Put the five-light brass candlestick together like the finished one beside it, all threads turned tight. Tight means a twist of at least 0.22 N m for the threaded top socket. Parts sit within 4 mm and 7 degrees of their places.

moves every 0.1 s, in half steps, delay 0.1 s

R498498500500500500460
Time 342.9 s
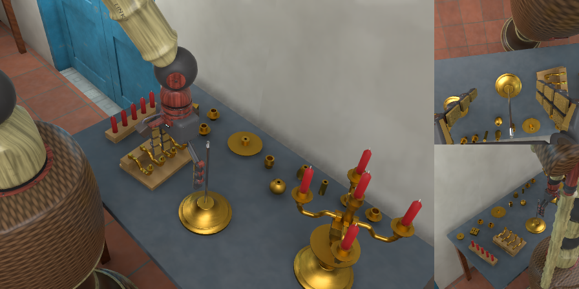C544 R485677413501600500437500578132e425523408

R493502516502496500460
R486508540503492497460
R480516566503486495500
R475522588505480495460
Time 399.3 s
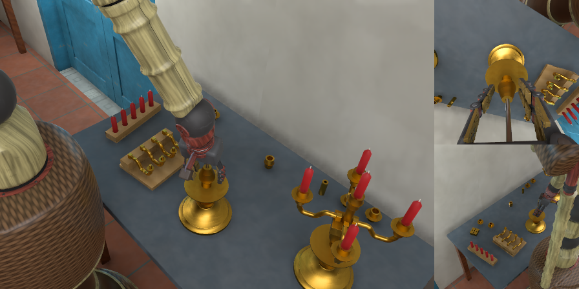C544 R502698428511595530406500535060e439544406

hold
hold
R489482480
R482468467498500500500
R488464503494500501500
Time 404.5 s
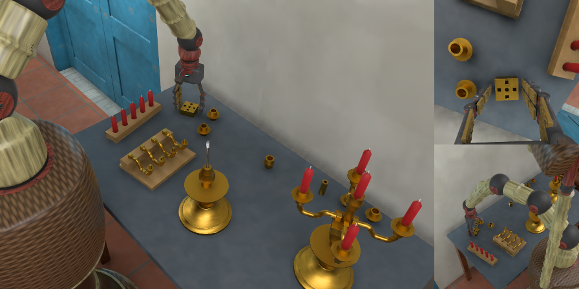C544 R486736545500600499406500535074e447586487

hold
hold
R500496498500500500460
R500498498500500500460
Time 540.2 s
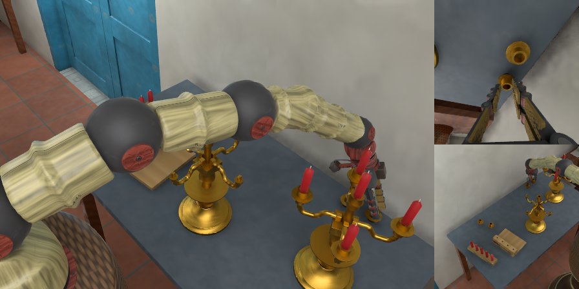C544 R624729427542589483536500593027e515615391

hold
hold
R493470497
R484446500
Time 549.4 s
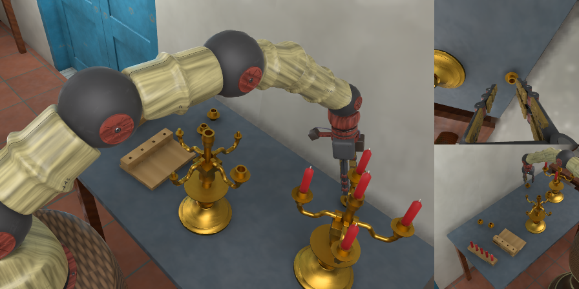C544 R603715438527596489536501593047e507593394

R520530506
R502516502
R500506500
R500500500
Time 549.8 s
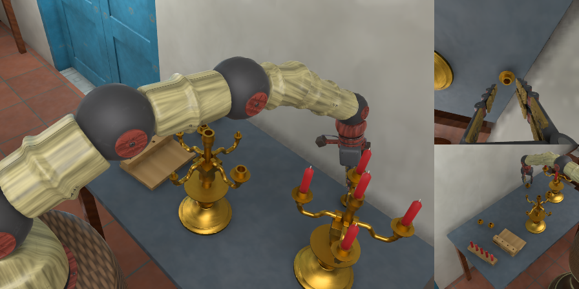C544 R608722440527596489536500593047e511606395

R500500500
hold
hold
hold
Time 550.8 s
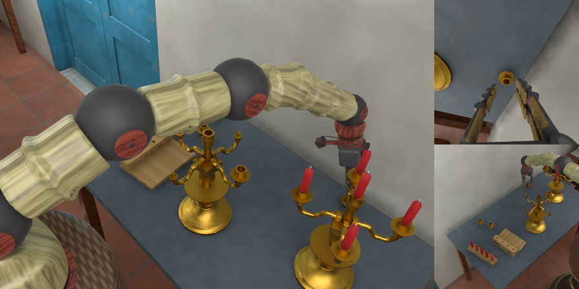C544 R608723440527596490536500593047e511606395

R495510497
R495524497
R496530499
R498522498500500500460
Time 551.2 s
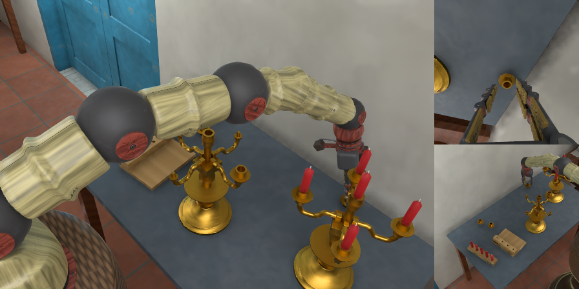C544 R608726440527596489536500593047e511608395

R498512498500500500460
R498502498502500500460
R498496498
hold
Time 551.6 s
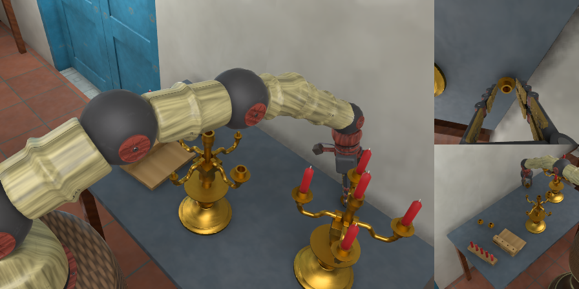C544 R608729440527596490536499593041e512611396

R497496497500500500460
hold
hold
hold
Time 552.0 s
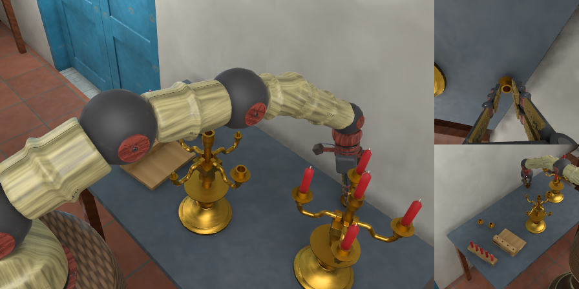C544 R608729440527596490536499593026e512612395

hold
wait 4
R493470497
R485444499
R460424503
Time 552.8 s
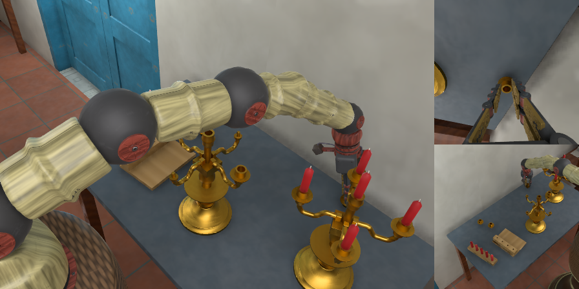C544 R607726440528596490536499593026e511605395

R431426503
R417426504498500500500
R413430505
R413434507
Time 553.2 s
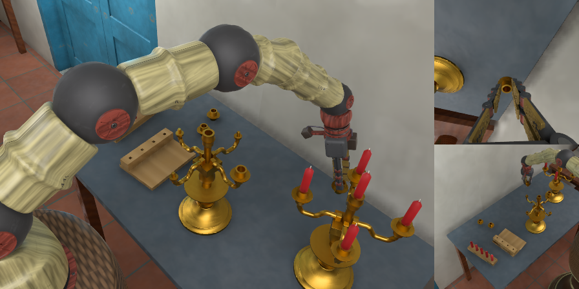C544 R593711441528595490536499593026e501583395

R413434507
R411432506
R411432504
R413432503
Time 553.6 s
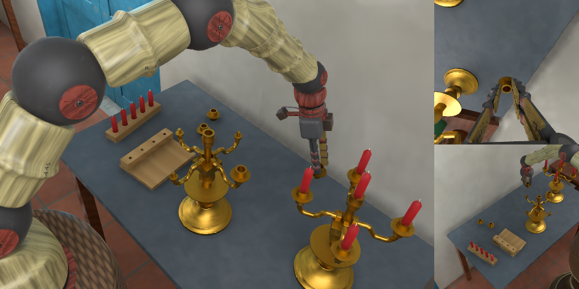C544 R574697443528595490536499593026e488565394

R413432505
R413432507
R413434505
R413432505
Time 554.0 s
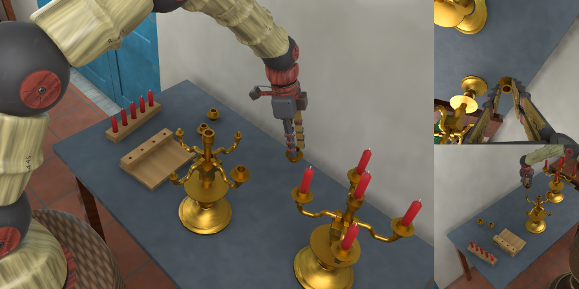C544 R555683445528595490536499593026e475551391

R413430505
R413432505
R413434505
R415436507
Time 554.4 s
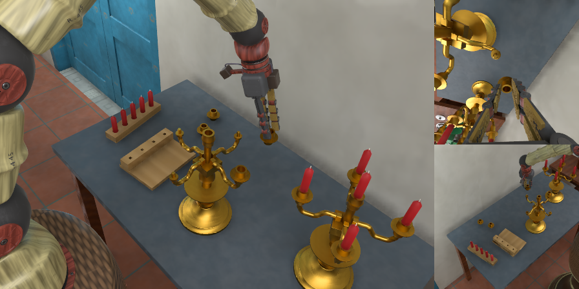C544 R538670447528595490536499593026e464542388

R423444505
R445472502
R469498501
R485510499
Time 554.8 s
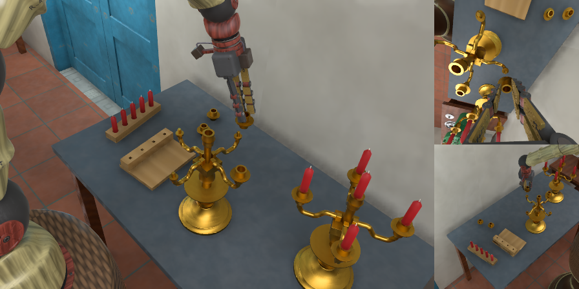C544 R522660448528595490536499593026e454534383

R494504499500500502500
hold
R497496497
hold
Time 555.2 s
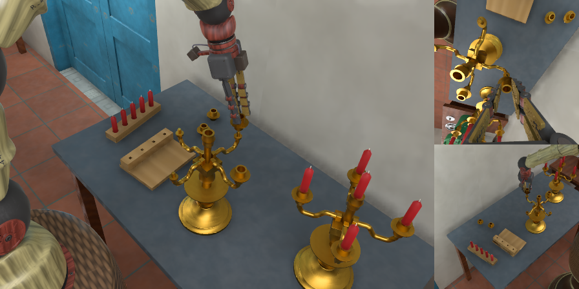C544 R520662449527596490536500593026e453535384

hold
hold
hold
hold
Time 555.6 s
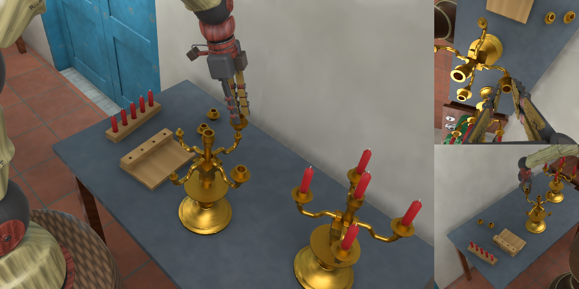C544 R520662449527596490536500593026e454535384

R502496498
R503496497
hold
hold
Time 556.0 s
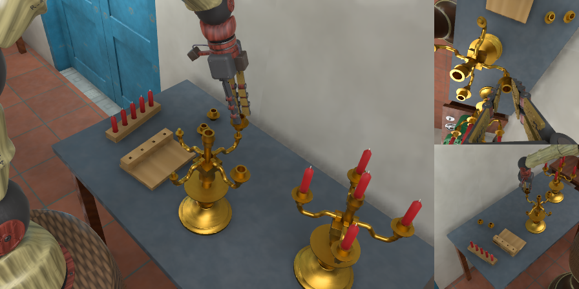C544 R521662449527596490536500593026e454535384

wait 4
R499498496
R499502496
R500506498500500502500
R502508498
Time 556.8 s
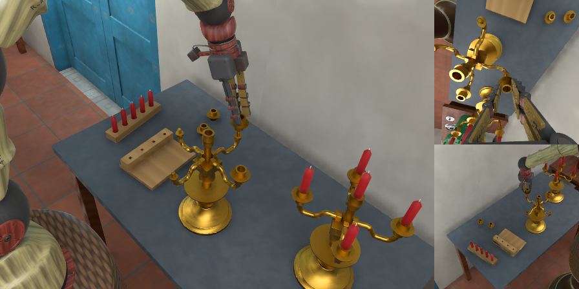C544 R521663449527596490536500593026e454535385

R502508498
R499508496
R497508497
R499508496
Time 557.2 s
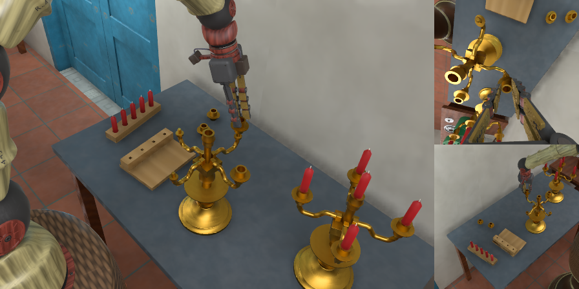C544 R521665449526596490536500593026e455536385

R500508498
R500508498502500502500
R499508496
R499506496
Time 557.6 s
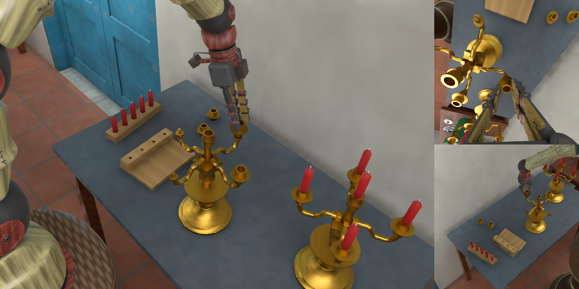C544 R521668449525596490536500593026e456537386

R499502496
Re510502516
hold
hold
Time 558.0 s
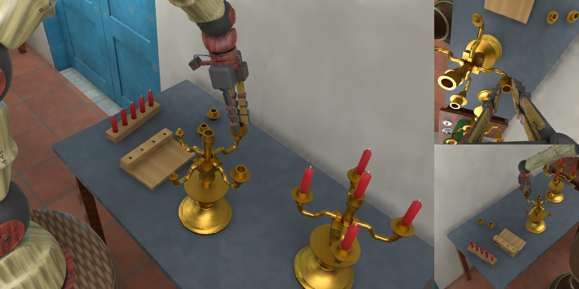C544 R521669449525596491536499593026e456537387

R500498498500500500518
hold
hold
hold
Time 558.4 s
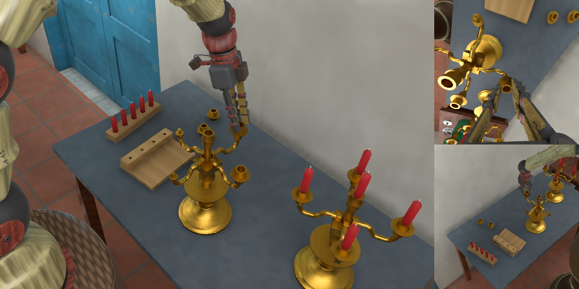C544 R521669449525596490536500593027e456537387

hold
hold
hold
hold
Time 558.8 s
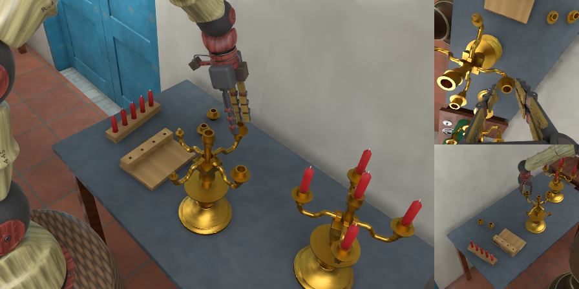C544 R521669449525596490536500593044e456537387

R496482509500498500500
R492468528500496500503
R484478557500492500500
R480500583500490500500
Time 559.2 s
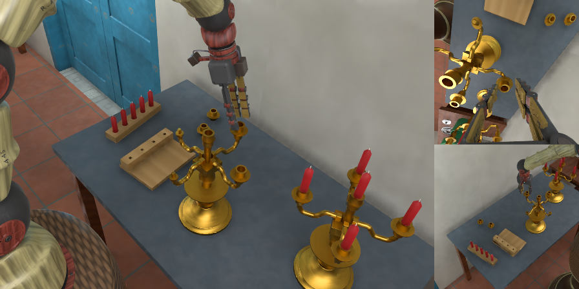C544 R520665454526596491534500594044e455538389

R476520594500490500500
R478528595502488502500
R481538588502488502500
R484548582502490500500
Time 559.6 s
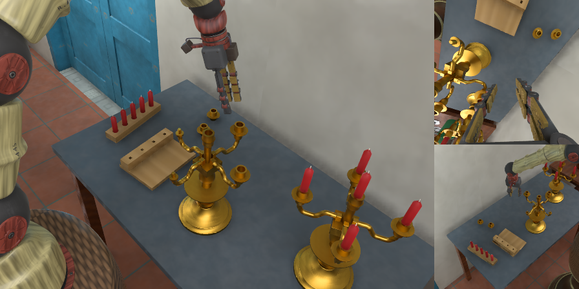C544 R515671475525596493526501597047e456547403

R487558577502490500500
R490562574502490500500
R490566572502492500500
R492568572504492499500
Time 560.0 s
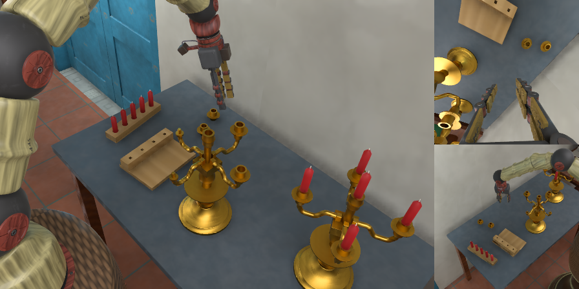C544 R512684492526596494519501598047e457562417

R492566574503490497500
R490564574502490498500
R489562576502490500500
R489558580504490499500
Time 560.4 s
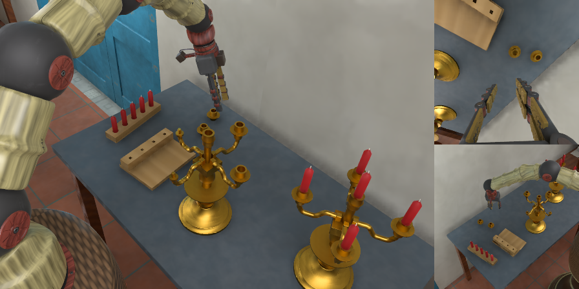C544 R510699509527596495513501599047e457581429

R490556582503490497500
R487552581503490497500
R488550574503490497500
R492546563503492497500
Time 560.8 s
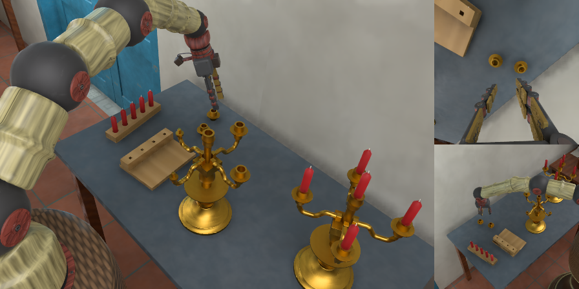C544 R507712528528596497506501600047e456605438

R495540540502494498500
R498532517
R498518502504498499500
R499506496
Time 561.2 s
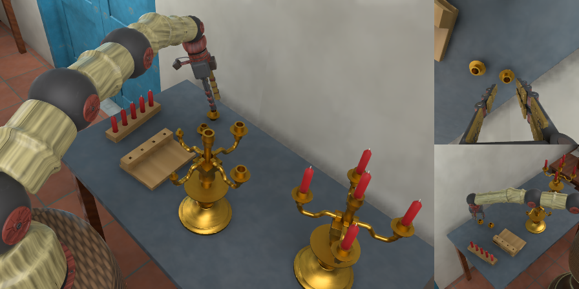C544 R506721536529596498503501600047e455620441

R499498496
hold
hold
hold
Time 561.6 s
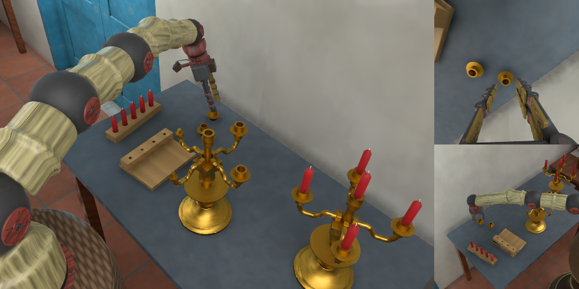C544 R506723536529596499502500600047e455622441

hold
R500510492
R498526492
R498532490
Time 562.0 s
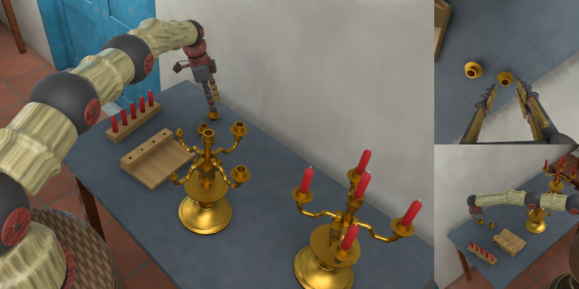C544 R506725536529596499502500600047e455623441

R499520494500500500460
R498508492500500500460
R498502490502500500460
hold
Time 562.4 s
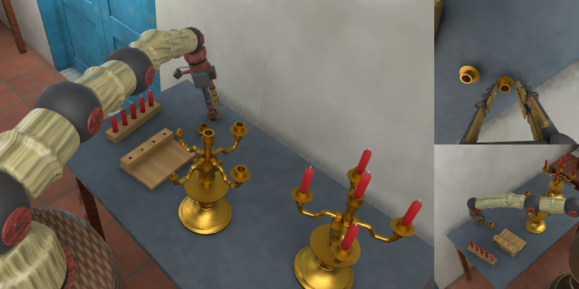C544 R507730537529596499502500600045e455630441

R497494488500500500460
R498492490500500500465
hold
hold
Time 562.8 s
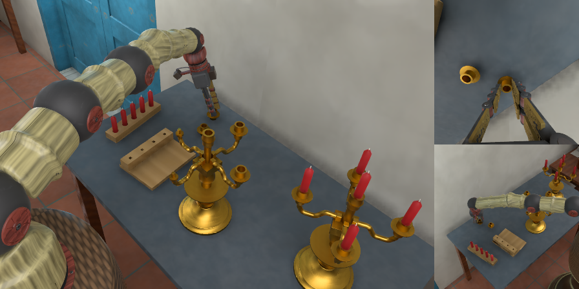C544 R507730536529596499502500600026e455630441

hold
hold
R497470488
R494446483
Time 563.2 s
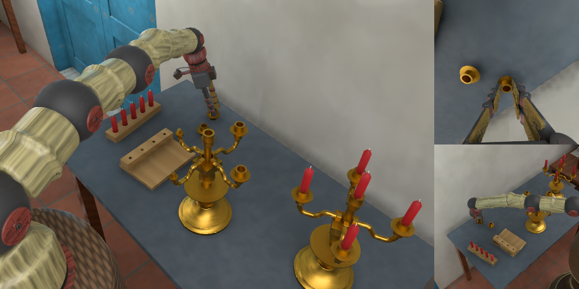C544 R506730536529596499502500600026e455629441

R491434469
R487440452
R486442440
R482442430
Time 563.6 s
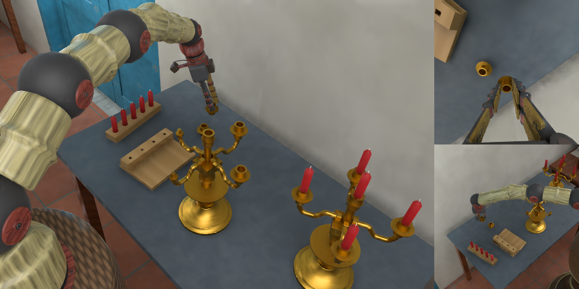C544 R504717529530596500502499600026e454608439

R480442422
R480438419
R477434417
R477434417
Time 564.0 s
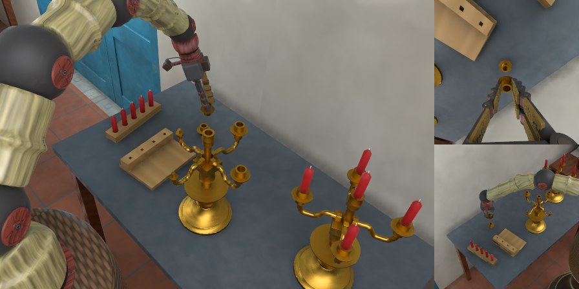C544 R499704511530596501502499600026e451577427

R479436417
R479438417
R478436419
R478434419
